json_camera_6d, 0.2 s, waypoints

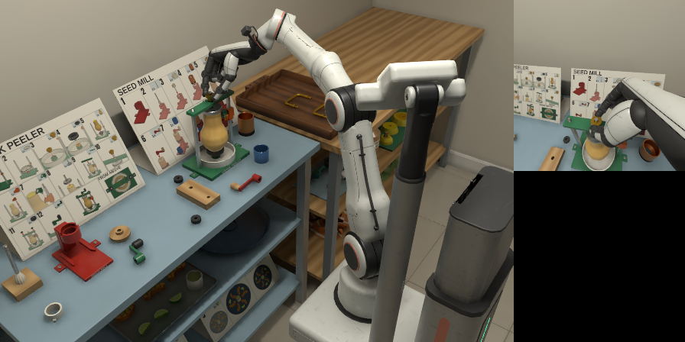R -141 -239 1572, -40 90 17, -71 -42 57, 9, tips 22 44 177, 23 86 178, 10 64 89, -15 61 79, -31 59 72. Base. Camera 985, -4 -80 -59
{"arm": {"position": [-0.141, -0.239, 1.572], "rotation": [-0.582, -0.106, -0.806, -0.710, -0.417, 0.568], "gripper": 0.009, "thumb": [0.022, 0.044, 0.177], "index": [0.023, 0.086, 0.178], "middle": [0.010, 0.064, 0.089], "ring": [-0.015, 0.061, 0.079], "little": [-0.031, 0.059, 0.072]}, "base": [0.000, 0.000, 0.000]}

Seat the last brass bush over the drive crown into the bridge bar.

{"arm": {"position": [-0.141, -0.239, 1.572], "rotation": [-0.582, -0.106, -0.806, -0.710, -0.416, 0.568], "gripper": 0.000, "thumb": [0.024, 0.057, 0.174], "index": [0.023, 0.074, 0.174], "middle": [0.010, 0.063, 0.089], "ring": [-0.015, 0.062, 0.079], "little": [-0.030, 0.059, 0.072]}, "base": [0.000, 0.000, 0.000]}
